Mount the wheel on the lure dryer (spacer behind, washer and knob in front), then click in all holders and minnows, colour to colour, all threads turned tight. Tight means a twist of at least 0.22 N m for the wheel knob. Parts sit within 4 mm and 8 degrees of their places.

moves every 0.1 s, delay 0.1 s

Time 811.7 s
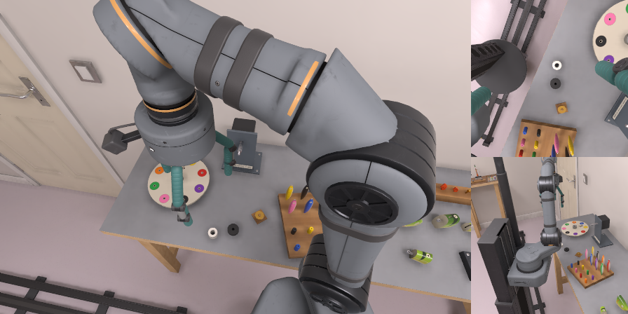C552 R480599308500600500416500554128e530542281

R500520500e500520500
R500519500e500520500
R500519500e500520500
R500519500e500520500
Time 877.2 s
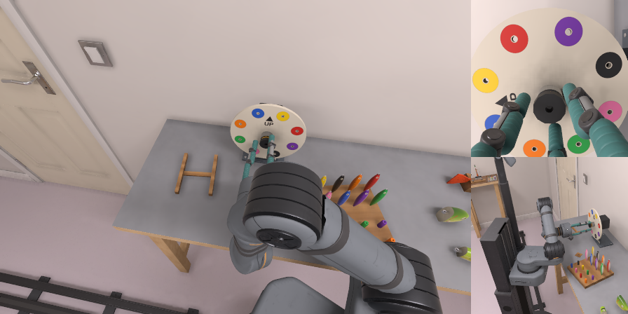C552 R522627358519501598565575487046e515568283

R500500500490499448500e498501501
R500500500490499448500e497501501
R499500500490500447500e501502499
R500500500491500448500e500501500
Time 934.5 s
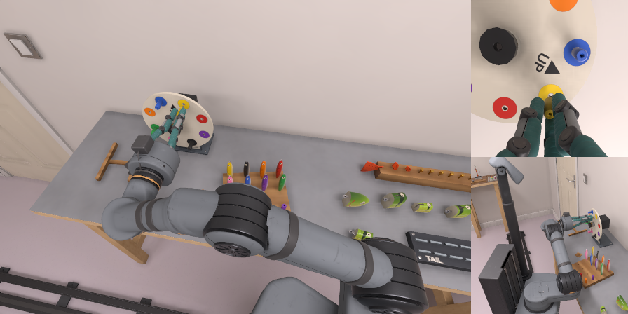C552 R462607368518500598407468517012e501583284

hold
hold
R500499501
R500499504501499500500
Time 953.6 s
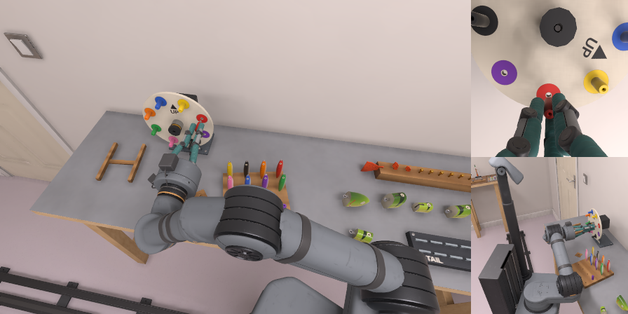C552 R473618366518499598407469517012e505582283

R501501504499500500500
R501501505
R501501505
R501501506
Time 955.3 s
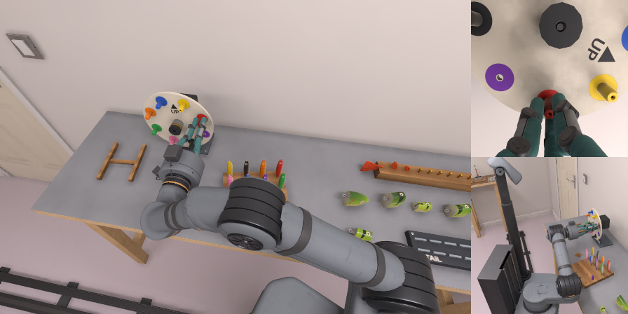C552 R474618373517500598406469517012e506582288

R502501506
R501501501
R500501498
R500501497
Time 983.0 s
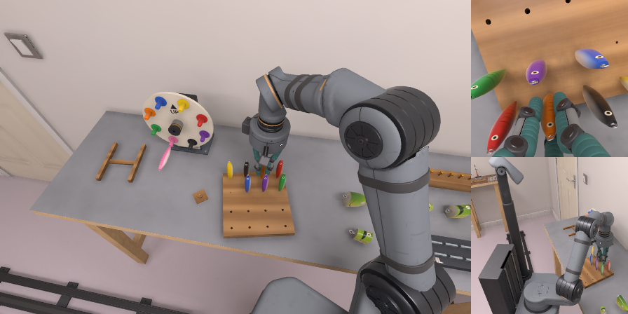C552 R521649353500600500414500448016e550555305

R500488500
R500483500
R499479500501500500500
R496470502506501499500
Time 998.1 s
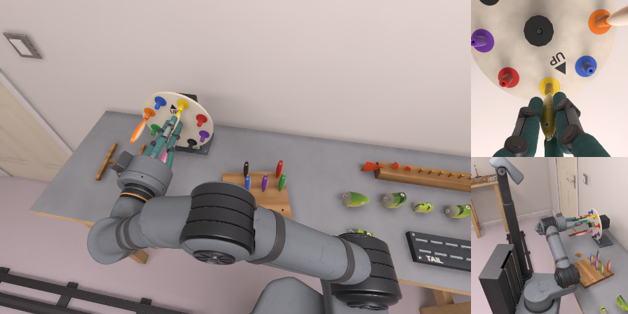C552 R459606358518500598404521518016e495574279

hold
hold
R500500499
hold
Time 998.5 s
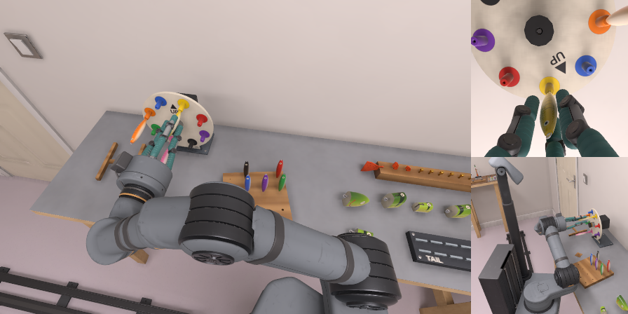C552 R459606358519500598404521519029e494574280

hold
R499500496
R498500489
R496500477
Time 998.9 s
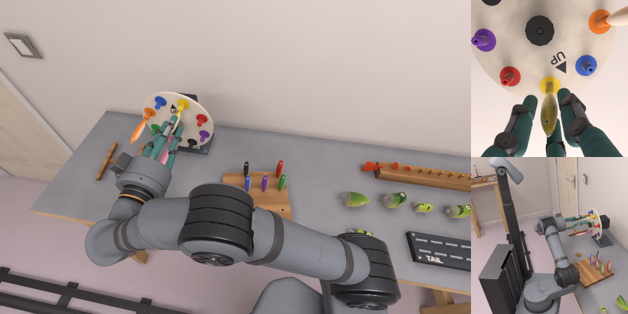C552 R459606357519500598404521519029e494574279

R493499465499500500500
R498497461493500501500
R508496466485500503500
R521495477478501504500
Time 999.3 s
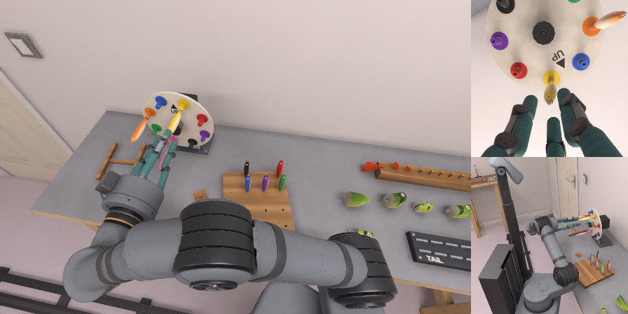C552 R458606342518507598404521516029e494571272

R532495488474501505500
R536498496473501505500
R538502499473501505500
R538506501473501505500
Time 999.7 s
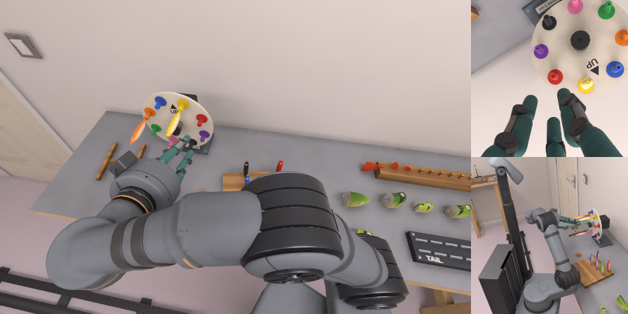C552 R471604337517544588402519509029e512556272

R537509501473501505500
R536513502473501505500
R535516502473500506500
R534518502473500506500
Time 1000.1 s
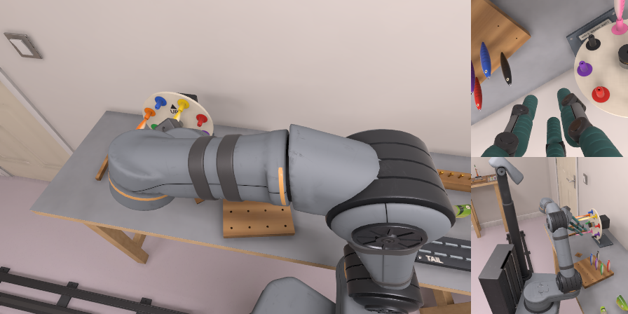C552 R487609338513576563401514503029e533548277

R532520501473500505500
R529523502473500505500
R526526502473501505500
R523526503476500505500
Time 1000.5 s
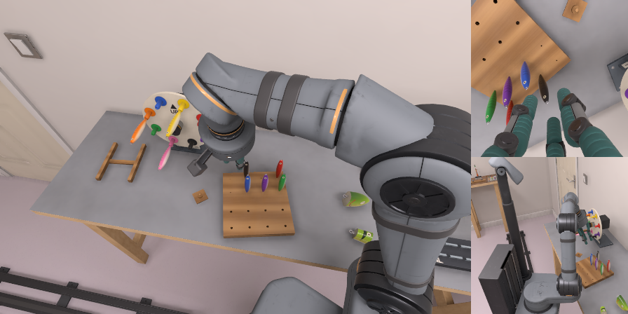C552 R501618339506596528400506499029e545546284

R518524503480500504500
R513520502485500503500
R508516501492500502500
R505510501
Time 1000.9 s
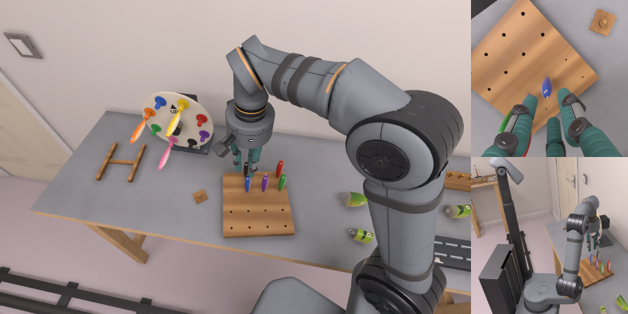C552 R508628340500600501400500498029e547550294

R502504500500500500500
hold
hold
hold
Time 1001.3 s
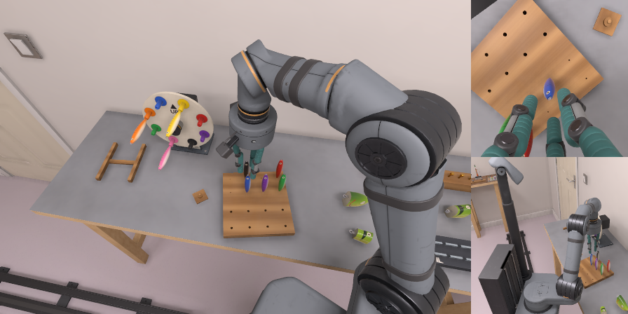C552 R509630340500600500400500498029e547550296

R500505500
R500513500500500500496
R500524500
R500532500
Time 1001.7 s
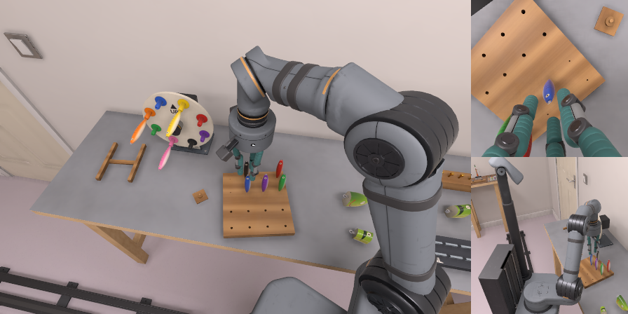C552 R509634340500600500400500498025e547551296

R500532500
R500528500
R500519500
R500510500500500500475
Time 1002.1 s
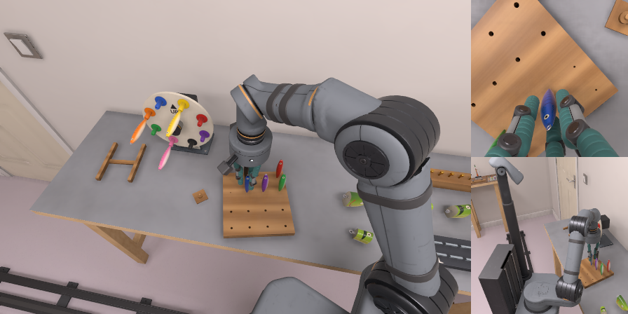C552 R509647340500600500400500498025e546554298

R500505500
hold
R500501500
hold
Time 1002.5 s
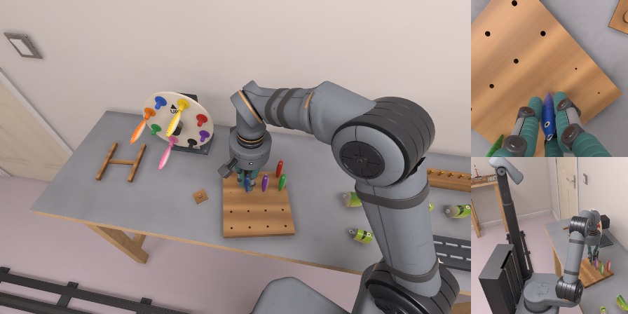C552 R509649340500600500400500498017e545555299

hold
hold
hold
R500495500
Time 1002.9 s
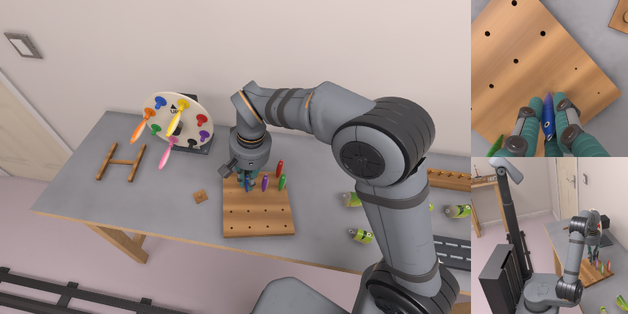C552 R509649340500600500400500498016e545555299

R500489500
R500483500
R498480500501500500500
R492474500506501499500
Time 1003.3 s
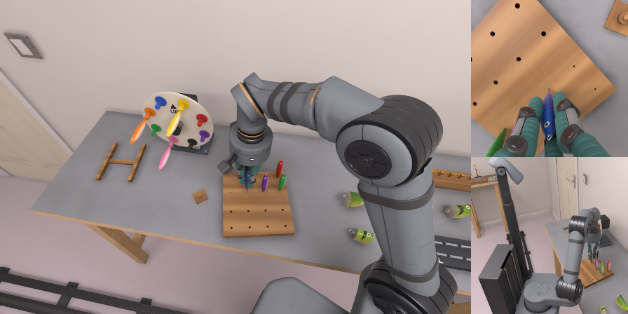C552 R509643340500600500400500498016e546554298

R485469500513501497500
R476468497519502496500
R469471494523503495500
R463476491525503495500
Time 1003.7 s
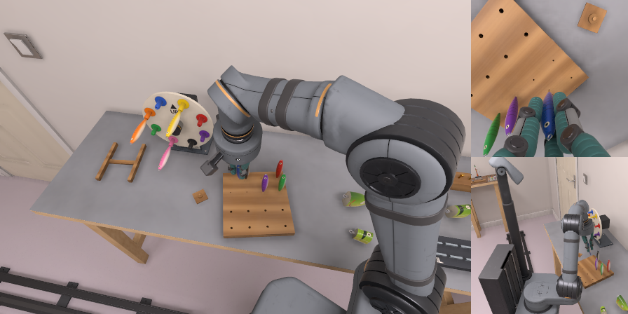C552 R501630340504598522400504501016e545549290

R459480490525502496500e473504478
R457484489525502497500
R457488490525502497500
R455490493526502497500
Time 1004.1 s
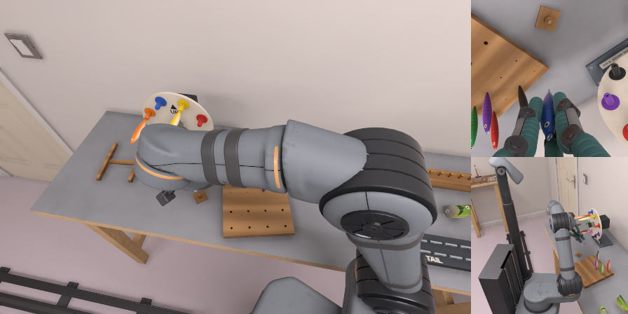C552 R483622335511582556401508507016e533550280

R453490496526502497500
R454489500526502498500
R455488506526501498500
R457486513526501498500
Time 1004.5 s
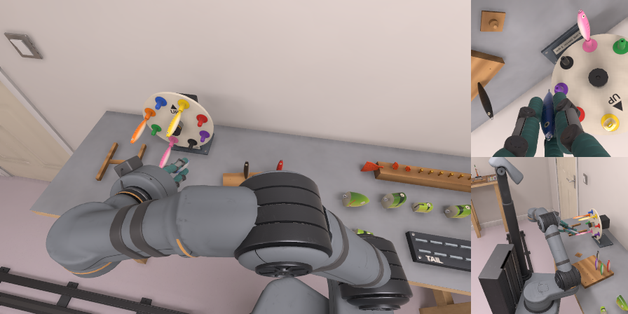C552 R463617334516555582401508514016e511558273

R459484519526501498500
R464484526526500497500
R471484531525500497500
R480487534521500498500
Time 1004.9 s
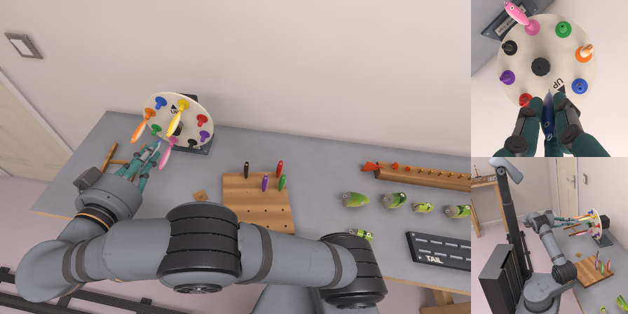C552 R446610342518520596402505518016e490572271

R489490532516500498500
R496494525509500499500
R501497517504500499500
R503499509
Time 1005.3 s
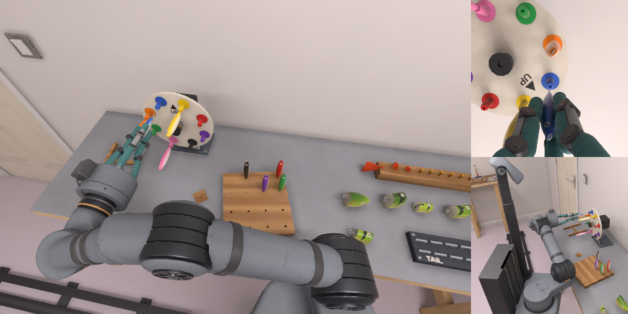C552 R441607353519501598402503519016e481581276

hold
R500501501
hold
hold
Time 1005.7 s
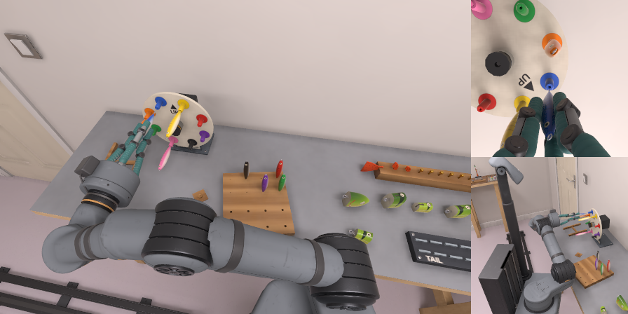C552 R442607355519500598402503519016e481582278

R501500502
R501500504500499500500
R501500505
R501500505
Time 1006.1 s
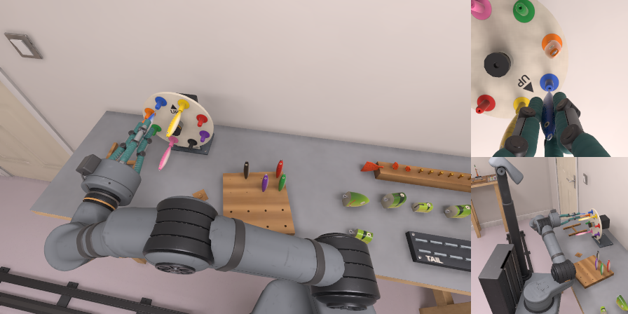C552 R442607356518500598402503518016e481582278

R501500506
R501500508
R502500510
R503500512
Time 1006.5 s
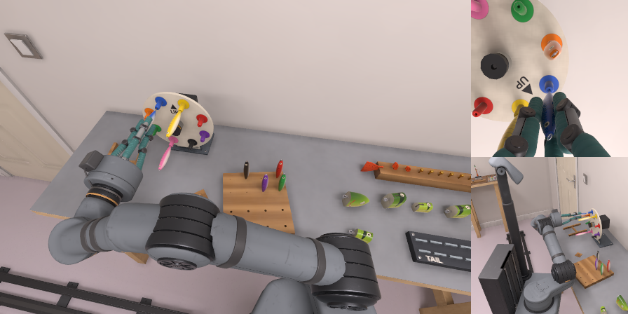C552 R442607359518500598402503518016e482582280

R502500508
R500500503
hold
hold
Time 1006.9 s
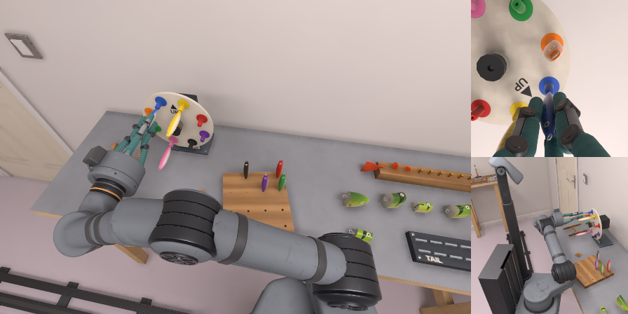C552 R443606362518500598402503518016e482582281

R502501507
R504501512
R505501517
R506502520
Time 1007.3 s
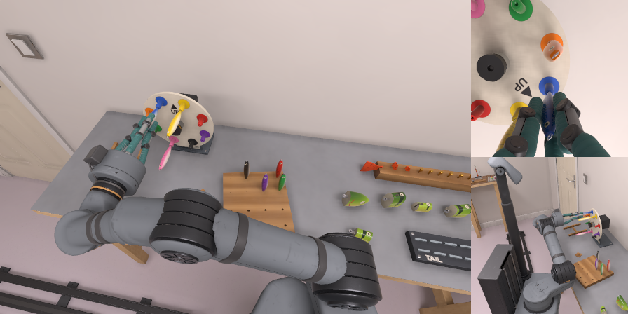C552 R443607363518500598402503518016e483582283

R507502521
R507502520499500500500
R506501514
R504501508
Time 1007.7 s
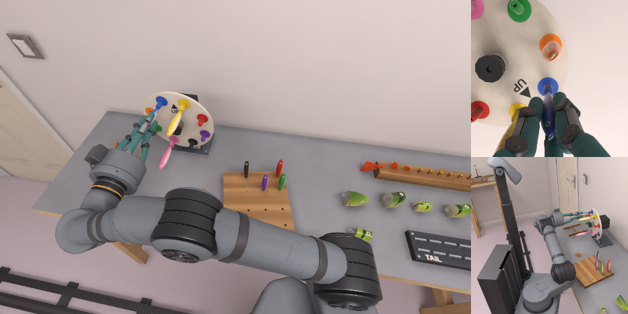C552 R443606363517500598402503517016e483582283

R502501503
R501501499
R501501498
hold
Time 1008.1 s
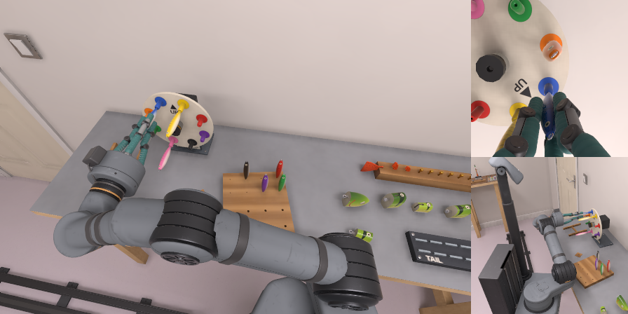C552 R443606361517500599402503517016e483582281

hold
R500500498500501500513
hold
R500500498
hold
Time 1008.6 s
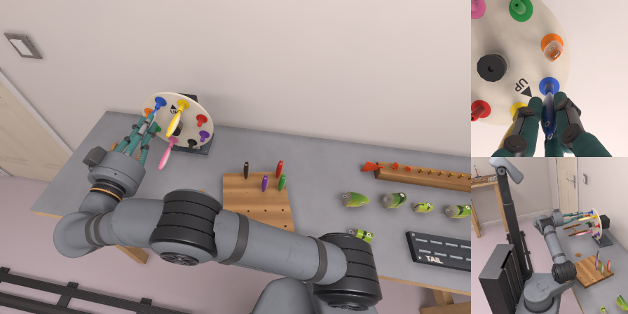C552 R443607361518500598402503518020e483582281

hold
hold
R499500496
R498500490
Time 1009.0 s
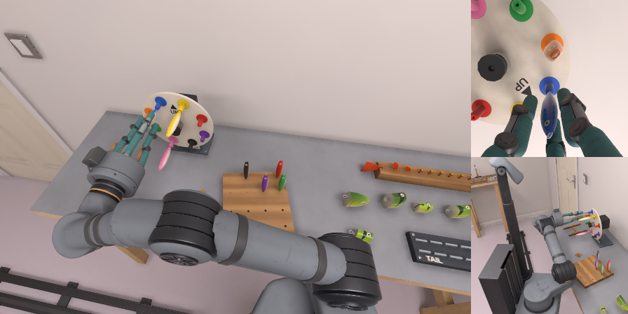C552 R443607361518500598402503518029e482582281

R496500480
R494500469
R497501462496500501500
R503504461489500503500
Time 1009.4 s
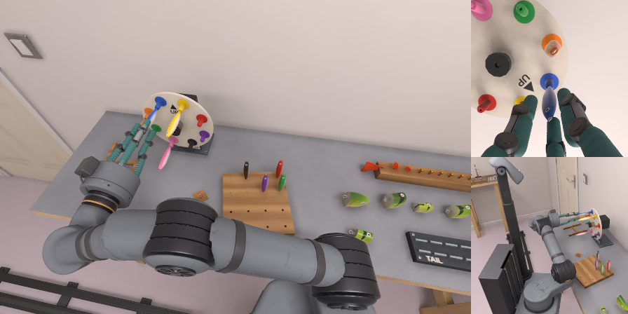C552 R441607352518500598402503518029e481581276

R515507467483501505500
R528509476479502506500
R537510487477502507500
R542510496476502507500
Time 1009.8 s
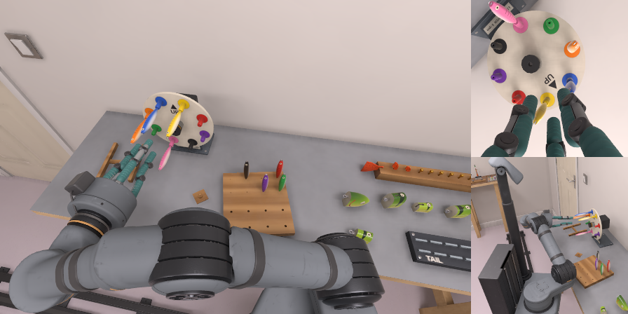C552 R447609338517523596402501518029e490571270

R544508503475502507500
R543506507474502507500
R542505511474502507500
R541505513475502507500
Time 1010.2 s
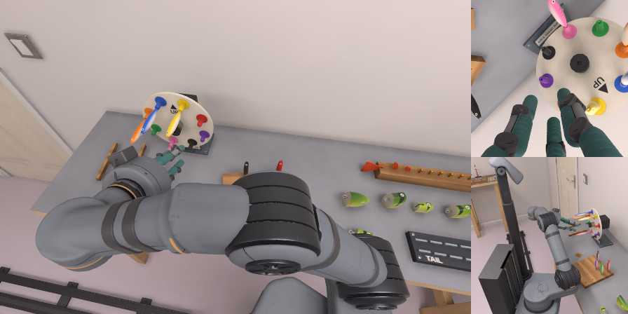C552 R465613338515557581402497520029e512558275

R541506514475503506500
R540507514475503506500
R538509514475503506500
R538512514475503506500
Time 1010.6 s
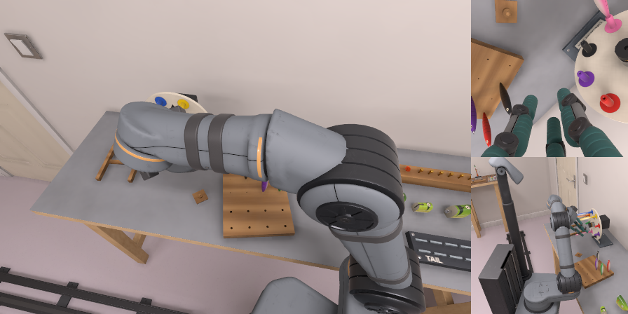C552 R483615344510584553403496525029e531551284

R537516513476503505500
R534518512476503505500
R530519510478502505500
R525520508483501504500
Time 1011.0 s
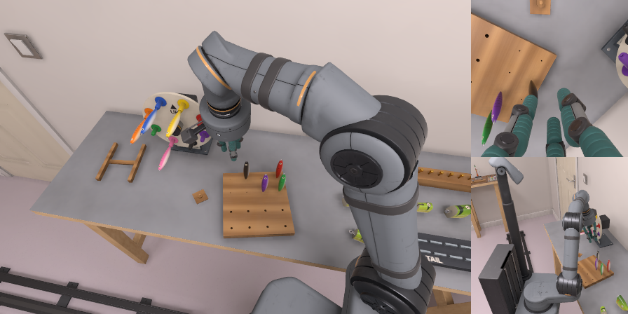C552 R499621350504598519405498530029e539552296

R519518505489501502500
R512513503495501500500
R506508501498500500500
R502503500
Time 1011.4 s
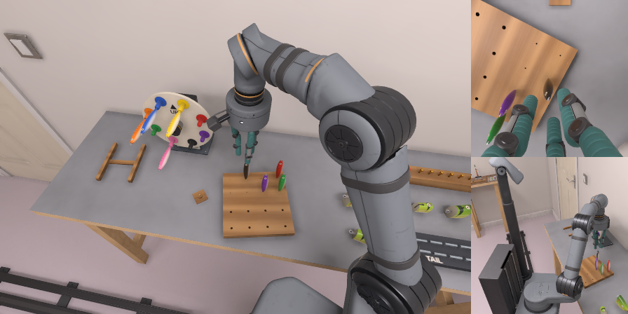C552 R508629353500600500405500532029e542555305

hold
hold
hold
R500506500501500499500
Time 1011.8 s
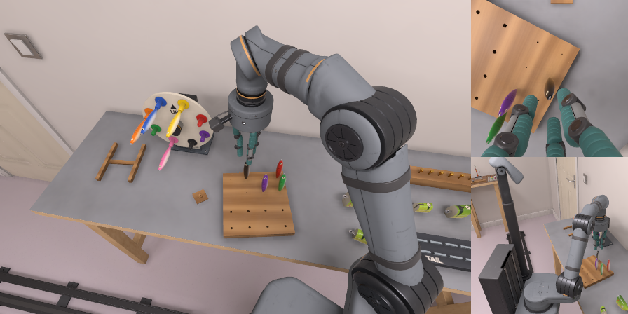C552 R508630353500600500405500532029e543556305

R500513501501500499496
R500524501
R500532501
R500533500
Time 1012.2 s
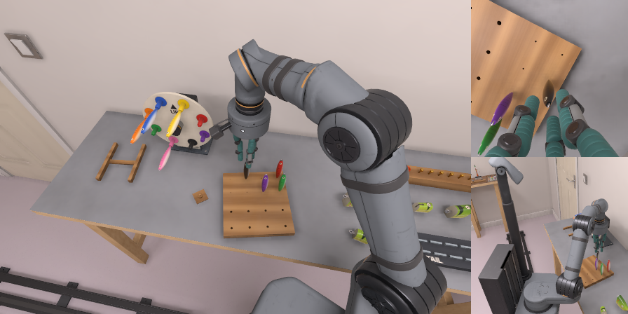C552 R508637353501600501405501532025e543557305

R500529500e502512502
R500520500
R500510500501500501475
R500505500
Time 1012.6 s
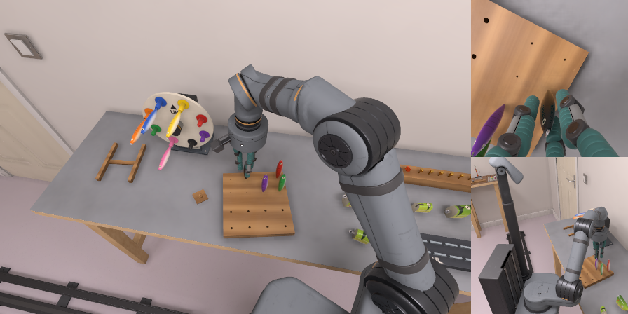C552 R508648353501600501405501532025e542562307

hold
R500501500
hold
hold
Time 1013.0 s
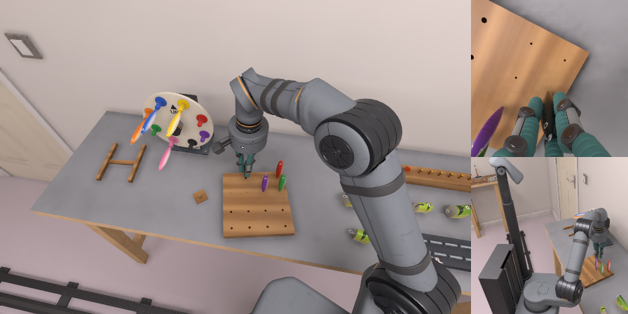C552 R508649353500600501405500532016e543562307

hold
hold
R500494500
R500488500
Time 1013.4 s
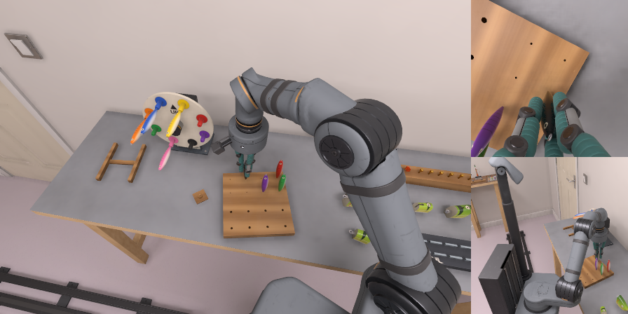C552 R508649353501600501405500532016e543562307

R497483500
R493482500502501499500
R485483499509501498500
R476485498517502497500
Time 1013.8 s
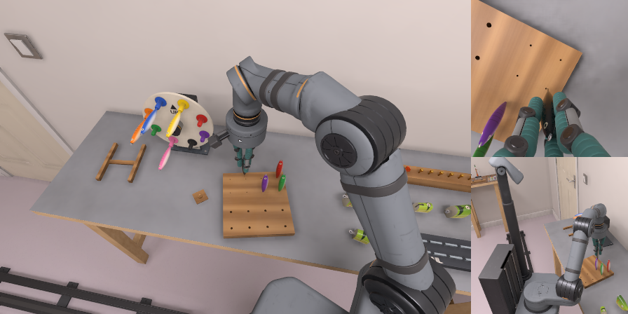C552 R506642353501600504406500533016e542560305

R471487495523502496500
R469488494526502496500
R469491492527503496500
R470494489526503496500
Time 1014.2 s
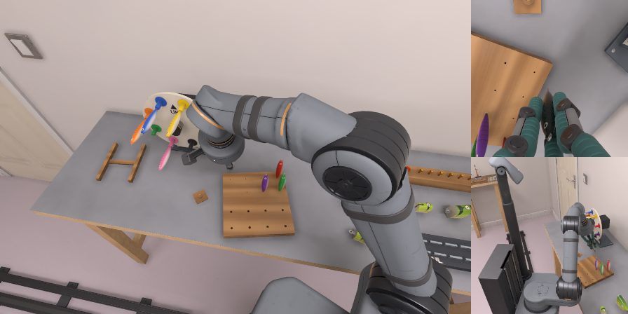C552 R494636351508592538406494535016e537556293

R470500487527503497500
R470504487527502498500
R471508488527502498500
R472511490528502498500
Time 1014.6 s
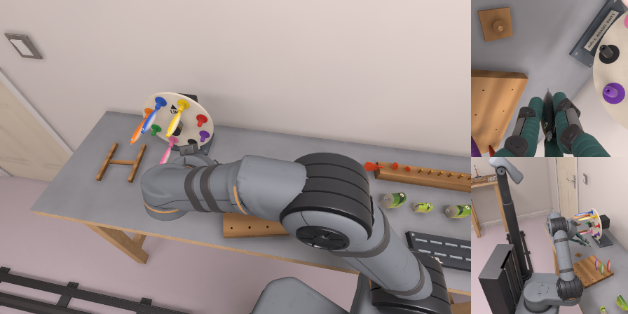C552 R481637345513570570407484533016e525560281

R471513495528502498500
R470514499528501498500
R471514504527501498500
R472513508527500498500
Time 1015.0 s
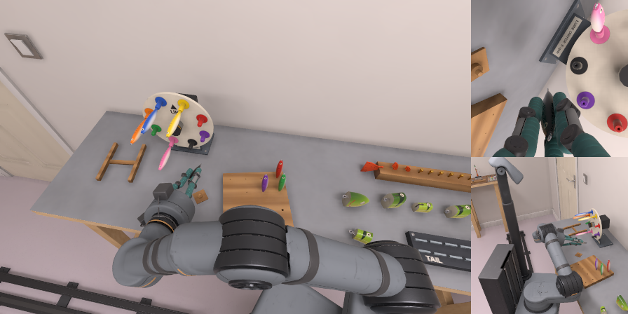C552 R468643343517535592407475527016e505578273

R477510513524500498500
R483507516519500499500
R491504516512499499500
R497502514506499499500
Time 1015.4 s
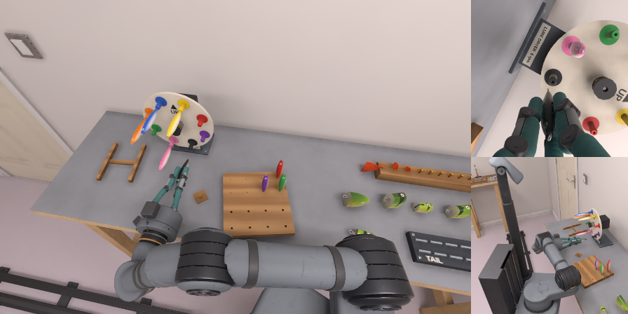C552 R459647349519504598407469519016e488601274

R500500508
hold
R500500500
hold
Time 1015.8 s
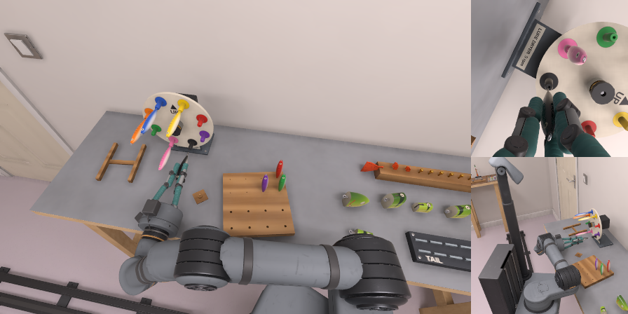C552 R459647352518500598406469517016e487605276

R501500501
R501500503501500500500
R501500504502500500500
R501501505502500500500
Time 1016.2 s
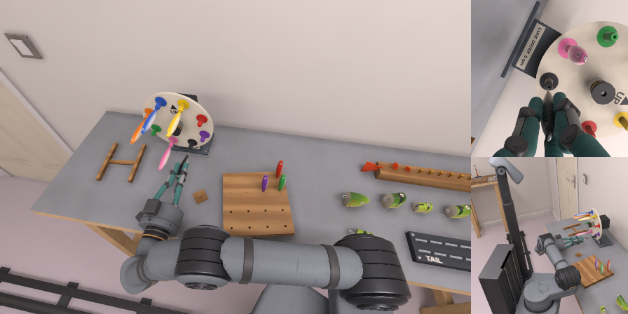C552 R459647352518500598406469517016e487605276

R501500506
R502500506
R502500507
R502500510
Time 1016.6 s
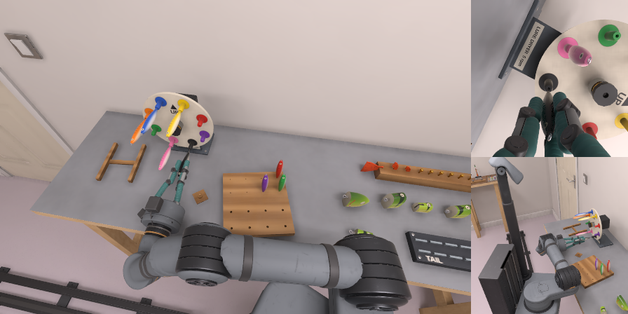C552 R459647355518498598406469517016e487606278

R503500512
R502500509
hold
hold
